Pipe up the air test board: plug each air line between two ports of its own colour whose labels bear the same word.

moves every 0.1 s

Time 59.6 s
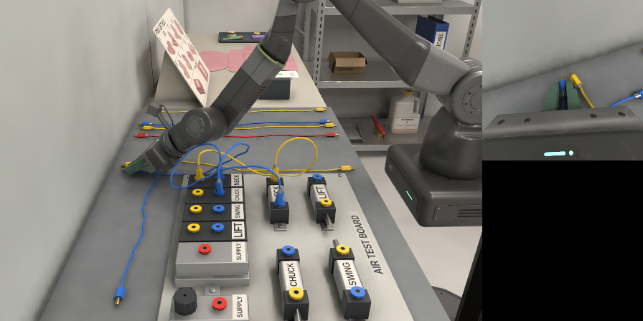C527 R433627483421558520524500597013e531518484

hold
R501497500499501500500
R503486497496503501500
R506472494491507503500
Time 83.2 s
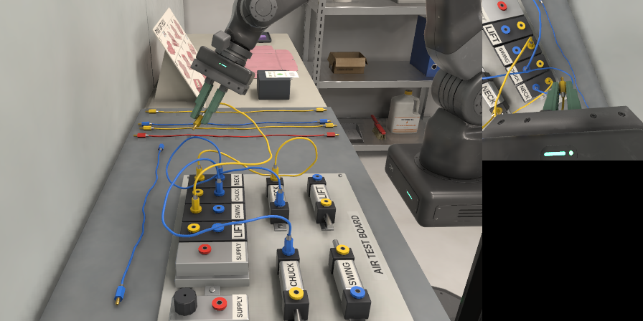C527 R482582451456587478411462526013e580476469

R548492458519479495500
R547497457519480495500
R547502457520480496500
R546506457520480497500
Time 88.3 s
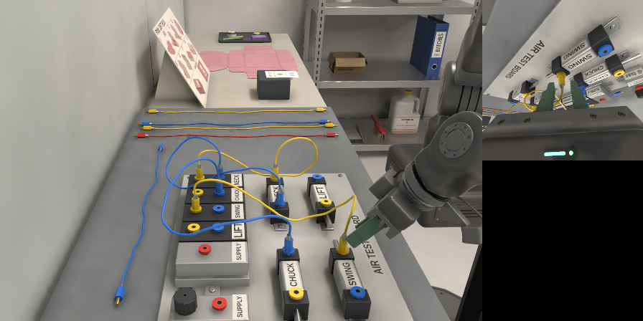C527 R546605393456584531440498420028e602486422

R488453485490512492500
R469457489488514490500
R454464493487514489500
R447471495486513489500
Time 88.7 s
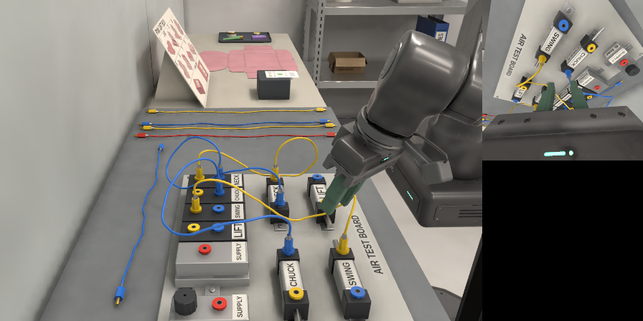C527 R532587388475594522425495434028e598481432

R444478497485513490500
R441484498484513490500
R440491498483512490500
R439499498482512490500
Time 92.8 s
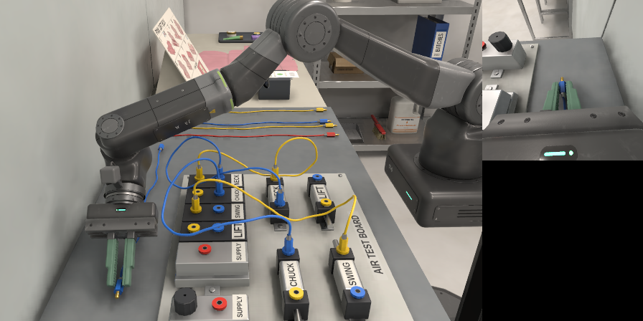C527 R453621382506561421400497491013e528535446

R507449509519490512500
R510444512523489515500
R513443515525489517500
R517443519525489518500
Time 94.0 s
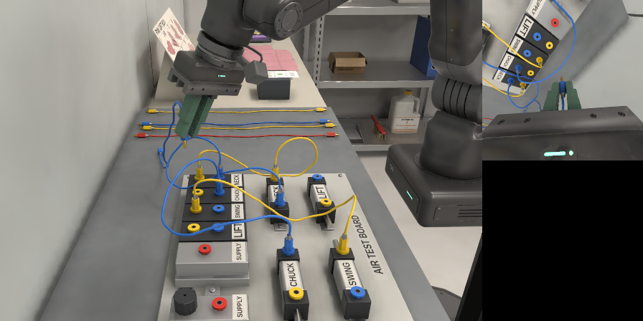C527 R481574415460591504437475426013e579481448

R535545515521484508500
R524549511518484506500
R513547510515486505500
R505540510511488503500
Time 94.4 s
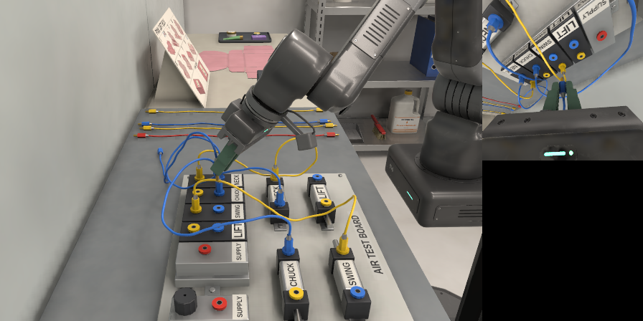C527 R491594420448584518458493410013e579483443

R501531510507491501500
R499522508504494500500
R499514505502497500500
R500507503
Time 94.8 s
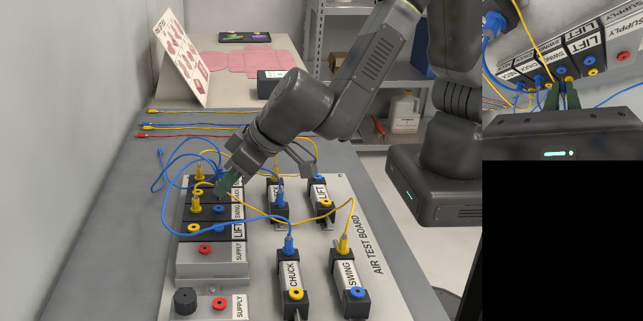C527 R491605423446582519467500406013e573487441

R500501501
hold
hold
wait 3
R500499501
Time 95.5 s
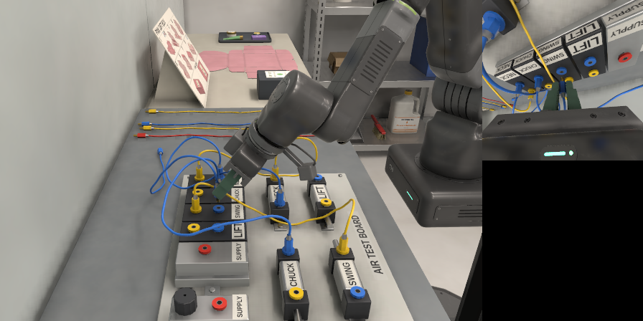C527 R491605423446582519467500406013e573487441

hold
hold
hold
R502503501
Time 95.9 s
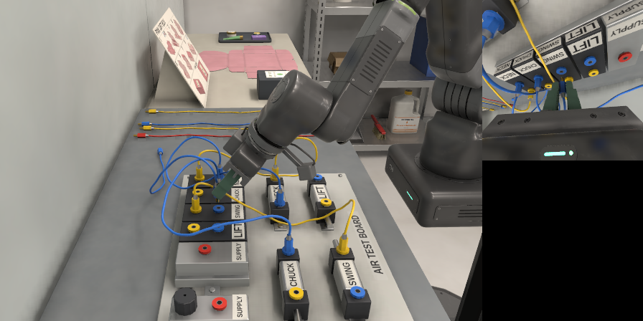C527 R490605423446582519467500406013e573487441

R503507501
R502509501
R501508501
R501509501
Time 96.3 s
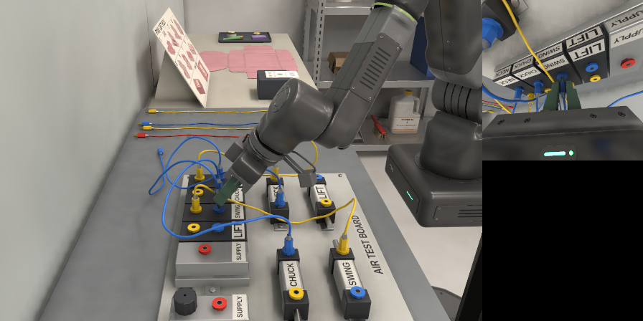C527 R491609423446582519467500406013e571489440

R501510501
R501513501
R501515501
R501514501
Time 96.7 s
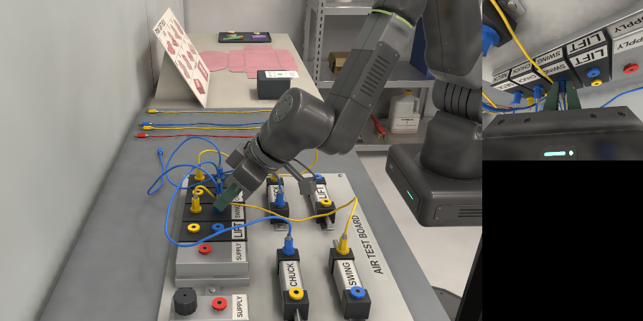C527 R491611423444581519467499406013e568491439

hold
hold
hold
R502505501
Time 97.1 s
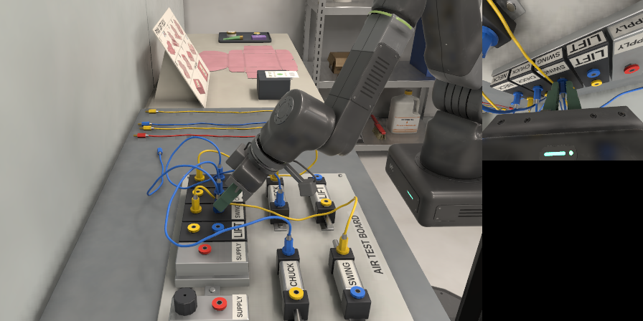C527 R491612423444580519467499406013e568491439

R502500501
R502499501
hold
hold
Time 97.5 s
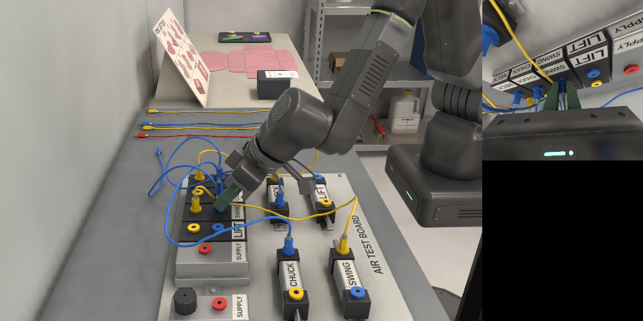C527 R491612423445582519467500406012e569490439

hold
hold
hold
R502498501500500499515
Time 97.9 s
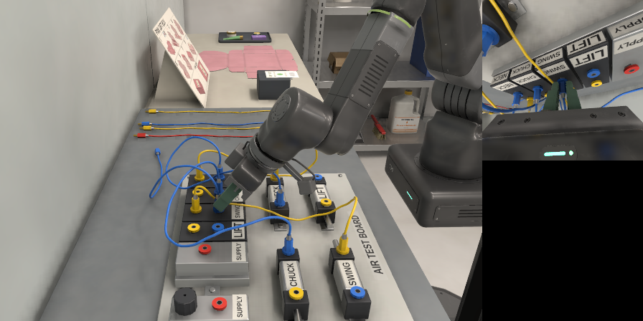C527 R491612423445582519467500406012e569490439

hold
hold
hold
hold
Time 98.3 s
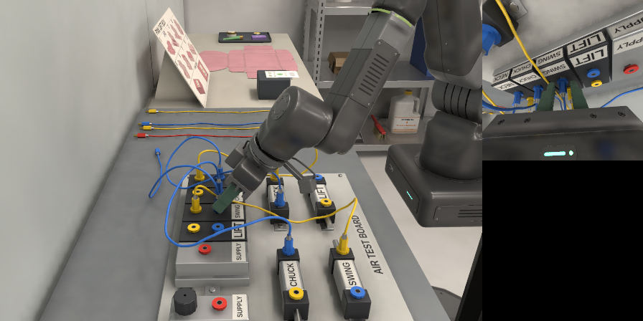C527 R491611423446582519467500406027e569490439

R504493499500500501500
R511482497501499502500
R513465497505496501500
R508449499510492500500
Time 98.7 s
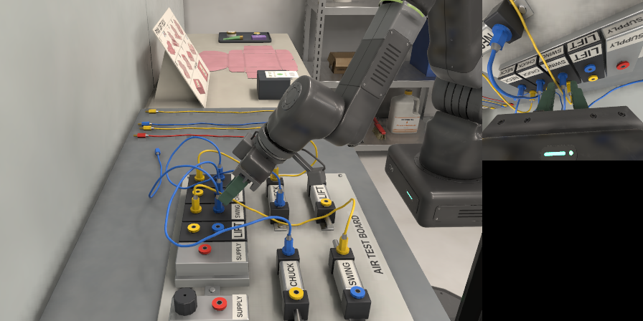C527 R494603422444580520469503405027e575486441

R502440502514488498500
R498438506517484495500
R491445516519481491500
R483457530520480488500
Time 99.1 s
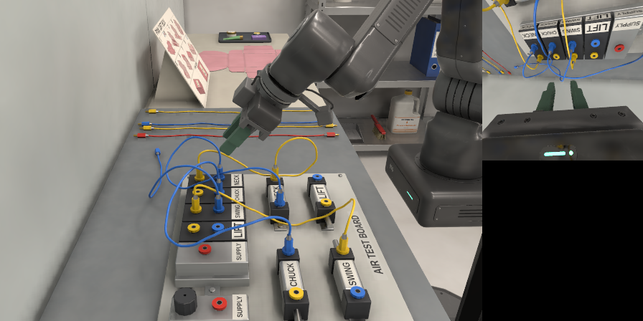C527 R493578424445579526493527404027e587478449

R476475543521480485500
R471493552520481483500
R469507555519482482500
R469514555519482482500
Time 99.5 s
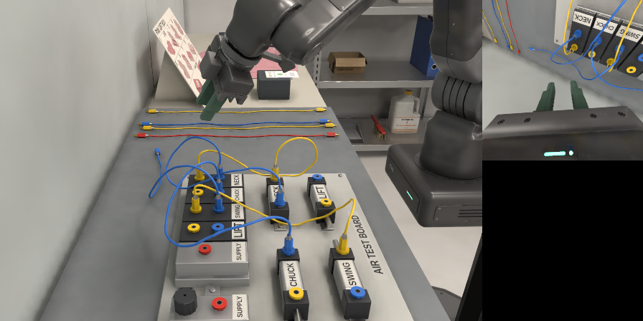C527 R481573445456582535528550418027e580479454

R471519554518482482500
R472523553517482481500
R472526552516481481500
R473528551516481480500
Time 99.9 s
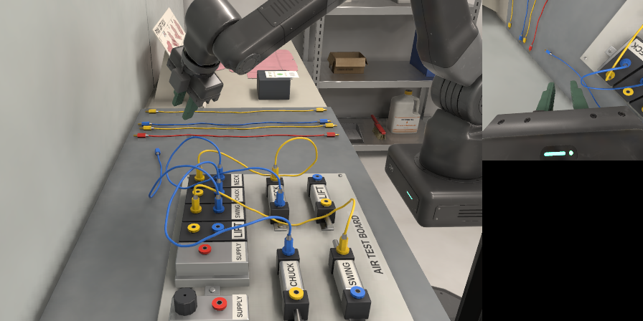C527 R468583467468583546563555444027e564487457

R474529550516480480500
R474531549515480479500
R474532548515479478500
R475534545515479478500
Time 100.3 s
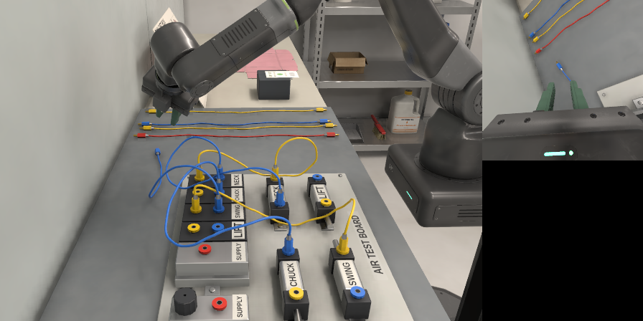C527 R456597489479580556590538478027e546501461

R479534541515479479500
R482532535513481480500
R485529528511484483500
R489527521509487487500
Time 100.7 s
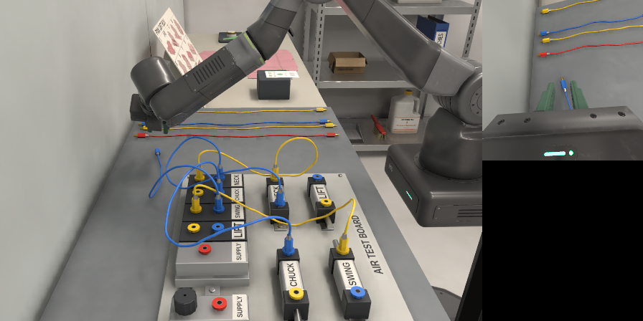C527 R448611504486574566599511509027e532517466

R494523513506491491500
R498517507503495495500
R500509503501497498500
R501503501
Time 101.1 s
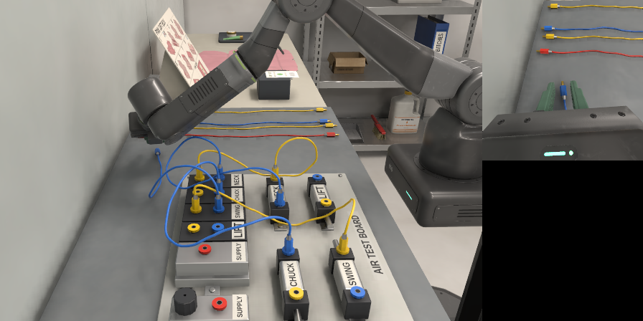C527 R446619508486571569598500519027e528524467

hold
R501499500500500500500
hold
R500504500500499500500
R500512499501498500500
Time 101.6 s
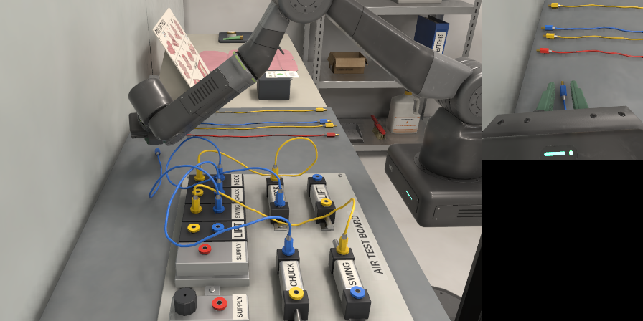C527 R446620508486571569598500520027e528524467

R500517499501498500500
R500516499
R501511500
R501505500500500500473
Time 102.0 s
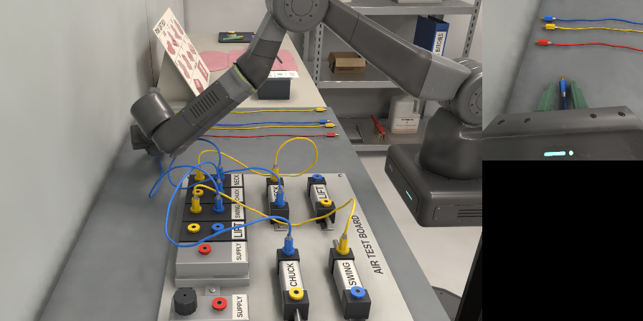C527 R446626508485570569598500522027e526528467

hold
hold
hold
hold
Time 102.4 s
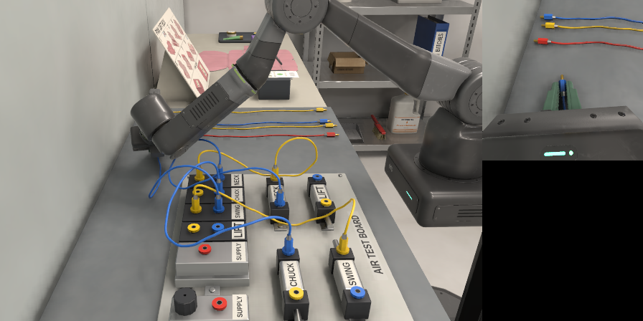C527 R446627508485570570598500522013e526529467

hold
hold
R502490499499501502500
R503476497499504504500
R505459493499509509500
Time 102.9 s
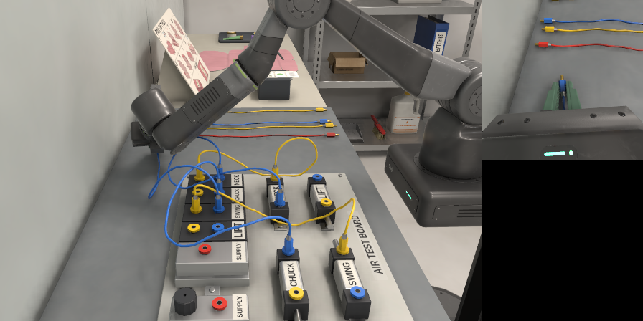C527 R446622507484570569598503519013e527525466

R509447488499514513500
R512439483498518516500
R515437479498519519500
R518440475498520520500
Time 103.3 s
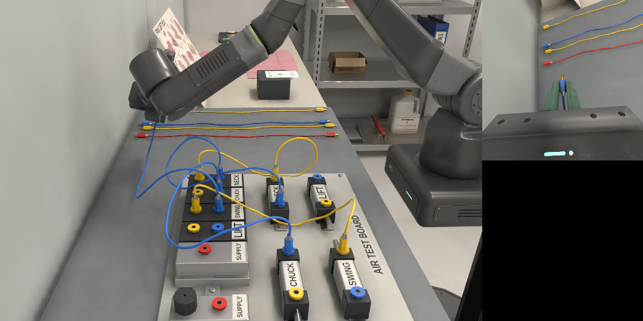C527 R450598500485569571596526495013e537510463

R521443471497520521500
R524448465497520521500
R528454459496520521500
R530463453496519520500
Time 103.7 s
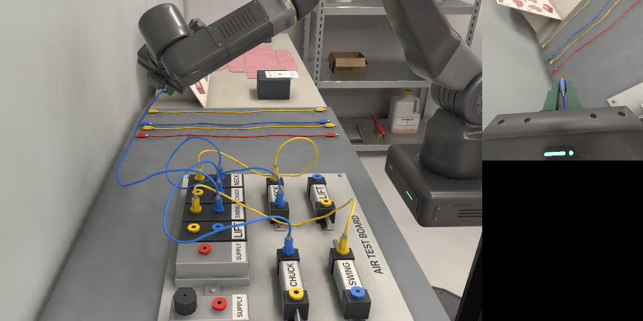C527 R461575485484568572578553467013e551497457

R532470450495519519500
R534479447495518519500
R535486445495517518500
R536493443495516517500
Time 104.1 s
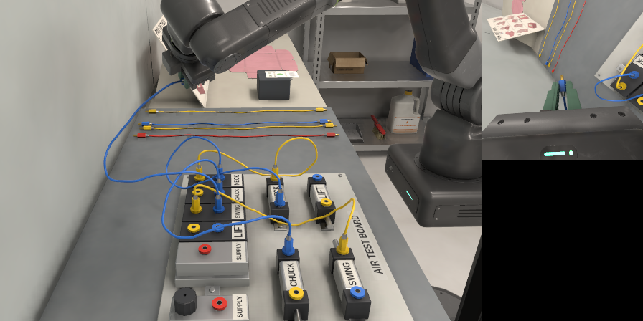C527 R475566462484568571548569445013e563490449

R536498443494515517500
R537503443494514516500
R537506444494513515500
R536508444494512515500
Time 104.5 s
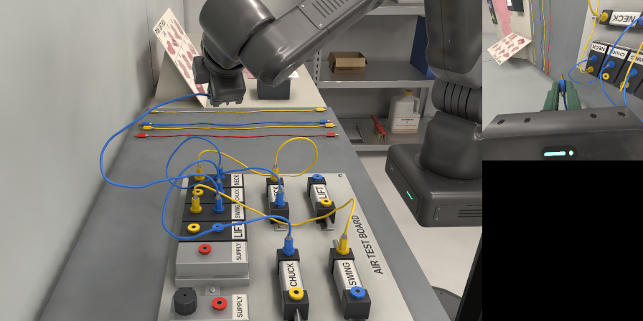C527 R490566438482570569518572433013e573488439

R537510445493512515500
R538512446493511515500
R539513447492511516500
R541513448492512517500
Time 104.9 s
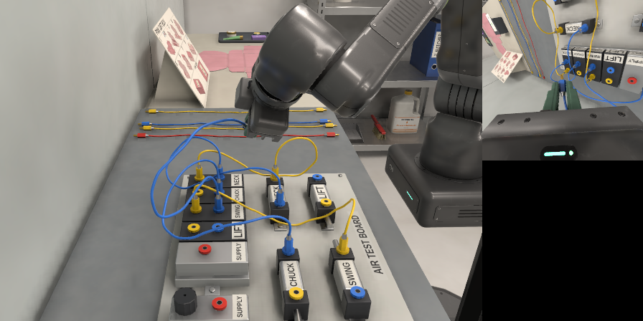C527 R506571414476572566489565425013e582488430

R543513450491513518500
R544516452490514519500
R544519454489515521500
R543524456488516522500
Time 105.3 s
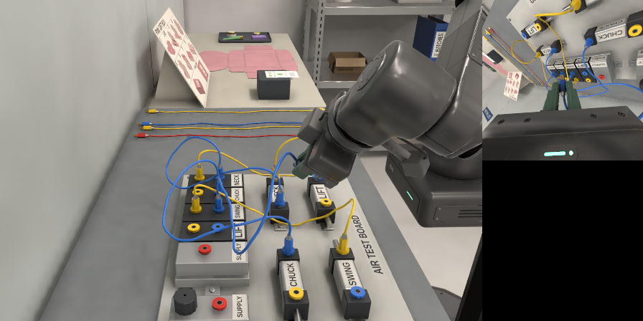C527 R525578392468572561457547423013e592490420

R541530458486516523500
R536535463486515522500
R529540469488513519500
R520540478490510515500
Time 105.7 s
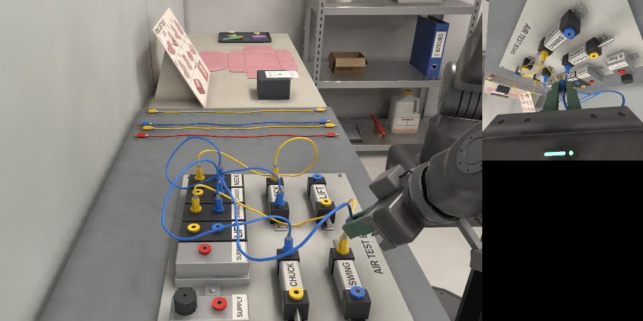C527 R541593376458571556431514429013e600497408

R511537487492508511500
R504529495495505507500
R501521500498503503500
R500511502499501501500
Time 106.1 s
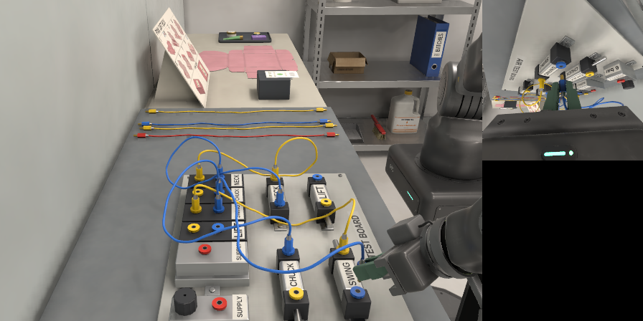C527 R544606372454570554424501435013e601503401

R500504502
R500500501
hold
hold
R500501501
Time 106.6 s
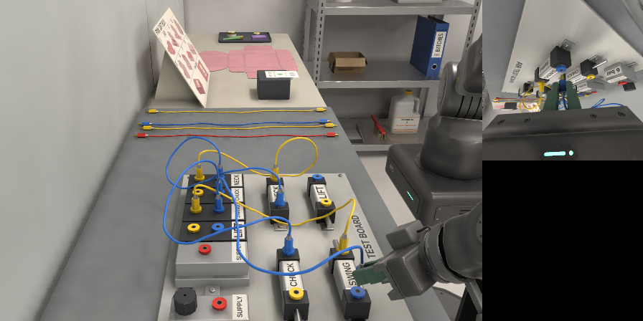C527 R544607372454570554424500435013e601504401

R500505501
R500508501
R500508501
R500508501
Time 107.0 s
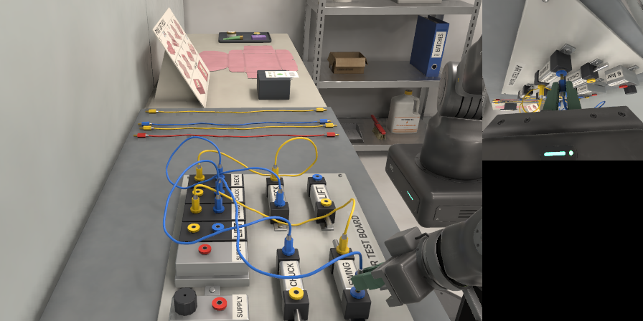C527 R544610372454570554424500435013e600505400

R500510501
R500512501
R500514501
R500513501
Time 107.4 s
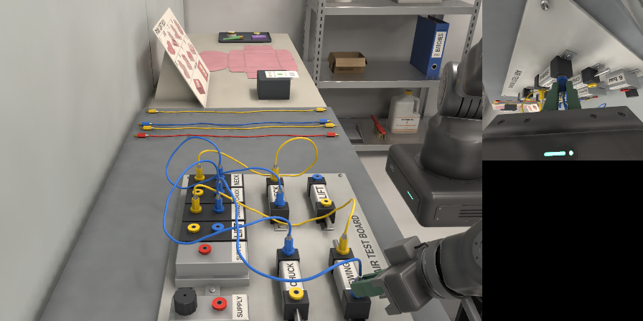C527 R544613372453569555424500435013e600508398

hold
hold
R500511501
R500506501
R500500501
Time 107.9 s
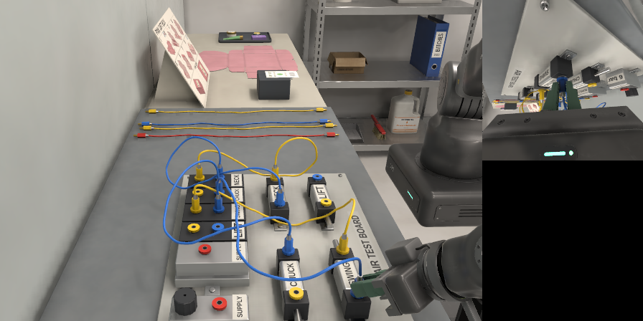C527 R544613372453569555424500435013e600508397

R500499501
hold
hold
R500499500499500499515
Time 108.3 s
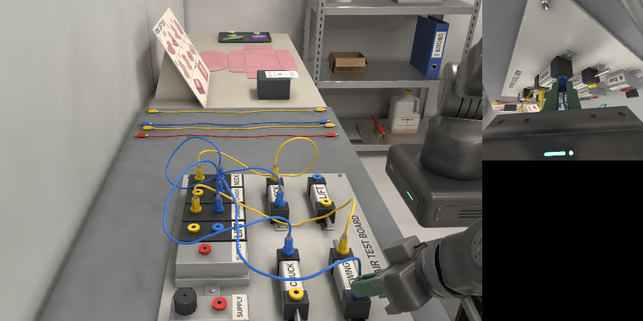C527 R544613372454570554424500435013e600507398

hold
hold
hold
hold
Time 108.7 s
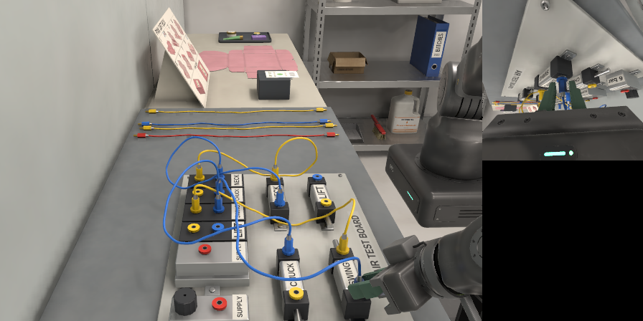C527 R544613372455571554424501435028e600507398

hold
R504494497499500501500
R510486490497500501500
R511473491494503500500
